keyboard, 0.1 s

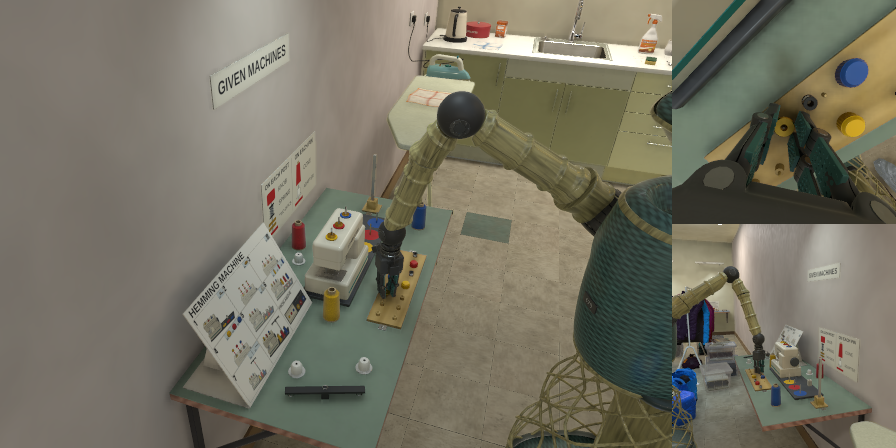R 190 1156 1419, -1 100 -1, 96 1 28, 23. Base. Camera 1933, 1 54 84, 100 -2 0

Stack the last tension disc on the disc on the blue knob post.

> a1 r9 x23
